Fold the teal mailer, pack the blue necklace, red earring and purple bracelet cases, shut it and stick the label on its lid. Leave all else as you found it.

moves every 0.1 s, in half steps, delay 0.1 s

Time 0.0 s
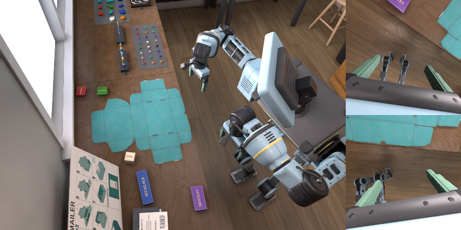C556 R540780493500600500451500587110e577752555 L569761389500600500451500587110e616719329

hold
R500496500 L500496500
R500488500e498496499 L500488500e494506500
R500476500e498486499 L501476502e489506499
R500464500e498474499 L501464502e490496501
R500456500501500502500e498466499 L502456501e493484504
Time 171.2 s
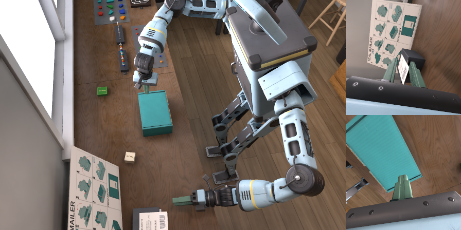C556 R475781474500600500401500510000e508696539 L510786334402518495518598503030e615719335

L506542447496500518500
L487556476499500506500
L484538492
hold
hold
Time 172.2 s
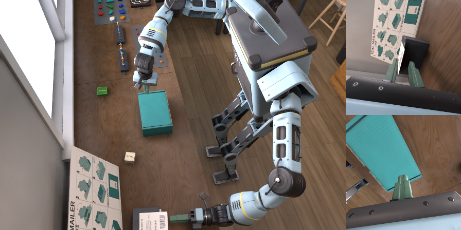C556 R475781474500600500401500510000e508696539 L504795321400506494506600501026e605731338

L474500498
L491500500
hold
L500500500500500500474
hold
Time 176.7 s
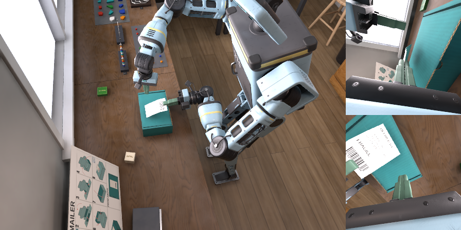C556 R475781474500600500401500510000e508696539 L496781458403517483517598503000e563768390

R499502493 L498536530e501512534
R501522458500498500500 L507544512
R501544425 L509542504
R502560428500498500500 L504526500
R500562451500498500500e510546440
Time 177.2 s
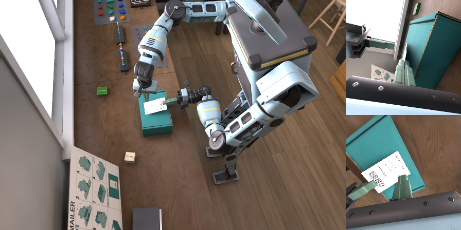C556 R476788464500600500400500509000e508702530 L496791464403517482517599503000e564772399

R500552478
R501536494
R500520500
hold
hold
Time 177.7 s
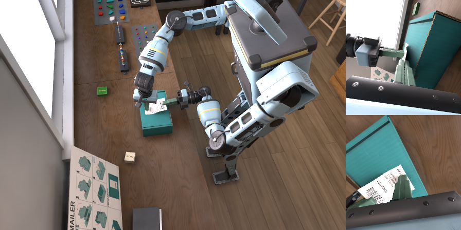C556 R476797460500600500400500508000e510710522 L496791465403517483517599503000e564772399

hold
L502500501500500500512
hold
hold
hold
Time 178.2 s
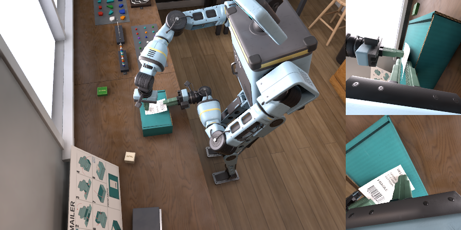C556 R476797460500600500400500509000e509710522 L496791465403517483517598503013e564773399

L499500497
L511496501
L525492503
L535490506
R500508500 L537490498
R502498501 L535488461e514494458
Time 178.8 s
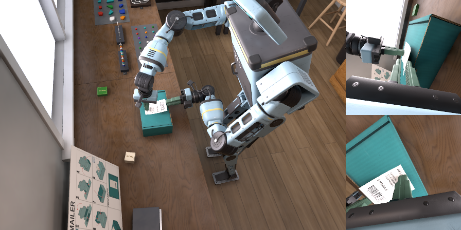C556 R476797460500600500400500508000e509710522 L501790465403517483517598503013e566774399

R508486502 L529486418500500500540e519482420
R535486506 L525480401500500500540e525472403
R559496511 L521474399500500500540e531466401
R547512510 L516466401500500500529e532458404
R518524504 L513464402e534452408
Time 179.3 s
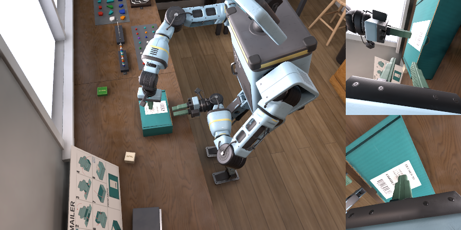C556 R482795461500600500400500508000e509705526 L509785446403518483517598503045e572769379

R504520500 L508462402500498500500e537446411
R501508498 L507462410e539444421
R503498499 L503478444
R511486501 L501492480
R535486506
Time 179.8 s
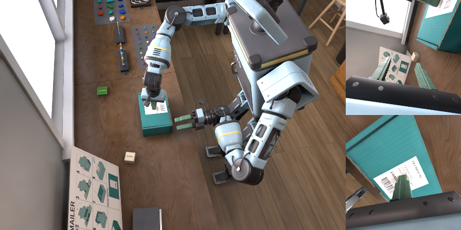C556 R485797461500600500400500508000e509706526 L512776423403518483517598503060e581756358

R556496512
R544514511
R518522504e500504496
R504518500
R501506498
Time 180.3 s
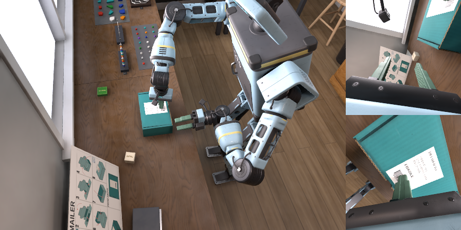C556 R494797463500600500400500508000e508703529 L512775423403517483517598503060e581756358

R501490498
R502468501
R497436514
R496420531500500500540e502444541
R493426555500500500540e503446557
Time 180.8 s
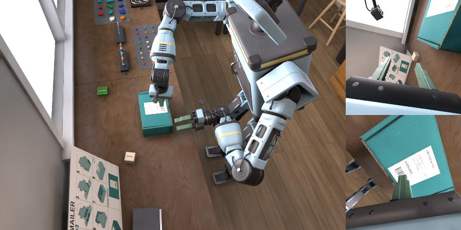C556 R494790464500600500400500508000e508698532 L512776423403517483517598503060e581756358

R493442572501500498540e506454574
R494458584501500498540e508464582
R493464590500500500529e513470587
R493470590e517478588
R491470585e519482579
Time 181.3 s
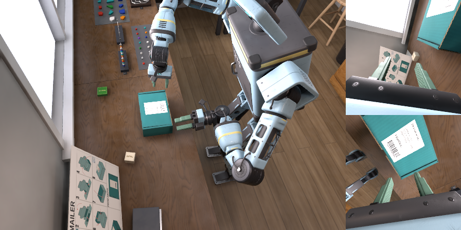C556 R492775484500600500400500508059e510686552 L512776423403517483517598503060e581756358

R497484552
R498494517
hold
hold
R500500500
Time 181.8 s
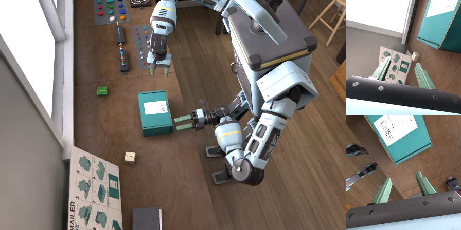C556 R491771495500600500400500508059e513684563 L512776423403517483517598503060e581756358

hold
hold
hold
hold
hold
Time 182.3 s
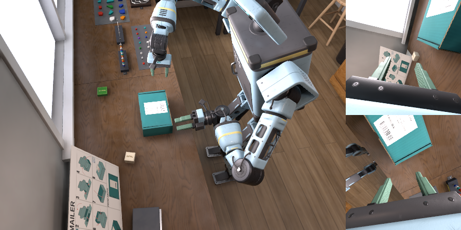C556 R491771495500600500400500508059e513683563 L512776423403517482517598503060e581756358

hold
hold
hold
hold
hold
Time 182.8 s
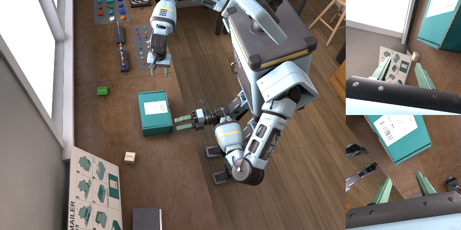C556 R491771495500600500400500508059e513683563 L512776423403517483517598503060e581756358

done
